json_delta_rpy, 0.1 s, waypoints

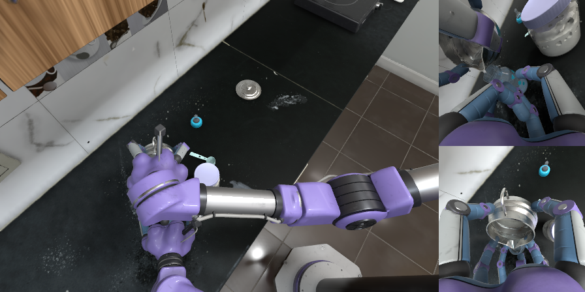R 814 -237 1012, 27 -53 -80, -72 44 -53, 97, tips 0 -61 178, 66 1 179, 1 56 179, -58 0 179. L 790 -172 908, 30 -87 -39, -95 -32 -1, 48, tips 0 25 176, -27 0 110, 3 -43 186, 15 0 140. Camera 636 23 1671, 3 -47 -88, -99 -12 4

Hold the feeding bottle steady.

{"right": {"position": {"x": -0.4, "y": 0.6, "z": 0.7}, "rotation": {"roll": -0.3, "pitch": 0.0, "yaw": 0.0}, "grip": 0.42, "thumb": {"thumb_x": 0.0, "thumb_y": 21.1, "thumb_z": -5.0}, "index": {"index_x": -33.1, "index_y": -1.1, "index_z": -8.0}, "middle": {"middle_x": -1.2, "middle_y": -32.3, "middle_z": -10.0}, "ring": {"ring_x": 33.8, "ring_y": 0.2, "ring_z": -10.3}}, "left": {"position": {"x": -0.5, "y": -0.5, "z": 0.0}, "rotation": {"roll": -0.1, "pitch": 0.5, "yaw": -0.3}, "grip": 0.17, "thumb": {"thumb_x": 0.0, "thumb_y": -4.6, "thumb_z": -2.2}, "index": {"index_x": 0.7, "index_y": 0.0, "index_z": 3.7}, "middle": {"middle_x": -2.6, "middle_y": 7.7, "middle_z": -1.7}, "ring": {"ring_x": 6.0, "ring_y": 0.0, "ring_z": -9.4}}}
